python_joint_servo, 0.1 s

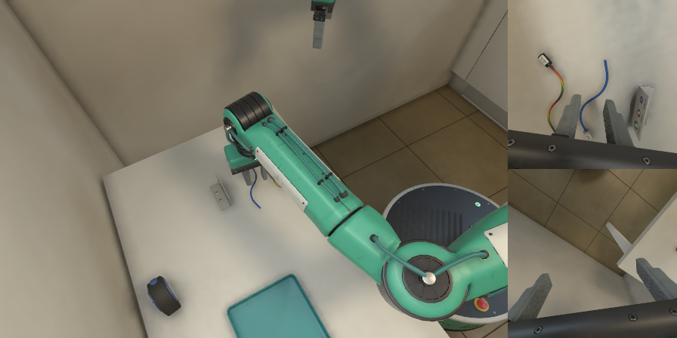R joints 87 20 -69 85 -95 110 -116, 631 -64 231, 0 0 -100, 0 100 0, 110. L joints 73 39 -69 77 75 -96 -17, 698 289 65, 0 0 -100, 79 61 0, 30. Torso joints 630. Camera 534 663 718, 22 -50 -83, -95 -31 -7
right.servo_j([1.520, 0.345, -1.198, 1.482, -1.658, 1.920, -2.030])
right.gripper.move(0.110)
left.servo_j([1.272, 0.677, -1.211, 1.350, 1.305, -1.682, -0.300])
left.gripper.move(0.030)
torso.move(0.630)

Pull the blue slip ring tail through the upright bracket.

left.servo_j([1.270, 0.669, -1.213, 1.339, 1.296, -1.672, -0.317])
